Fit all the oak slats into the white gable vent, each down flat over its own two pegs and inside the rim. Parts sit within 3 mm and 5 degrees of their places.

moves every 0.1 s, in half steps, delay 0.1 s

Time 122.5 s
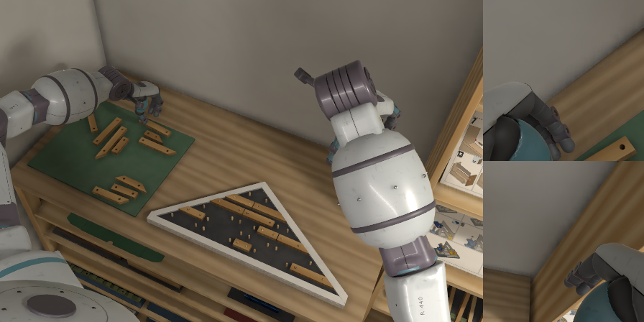C551 R567705433500600501578499562119t521486652i530630654m506630655e579710323 L433834569500600500447500415025t521465654i534419655m510419655e356740462

L502530501
L500522500
L500512500
L498508499
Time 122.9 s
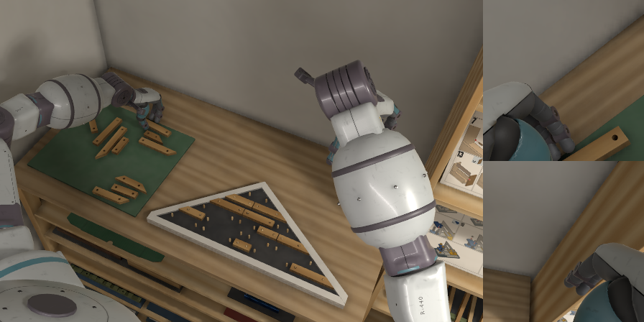C551 R567705433500600501578499562119t521486652i530630654m506630655e579710323 L434839570500600500447500415025t521465654i534419655m510419655e358741462

L498506499
L498506499500500500500
hold
hold
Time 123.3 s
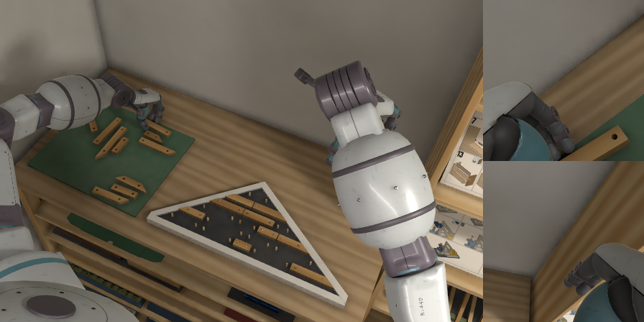C551 R567705433500600501578499562119t521486652i530630654m506630655e578710323 L434839570500600500447500415025t521465654i534420655m510419655e358742462

hold
Lt500499499i500500499
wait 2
Lm499500500
Lt500501500i500498501
L500504500t500497499i500500501m500502499
L500500500t501494499i500501500m500504499
Lt500495499m500503499
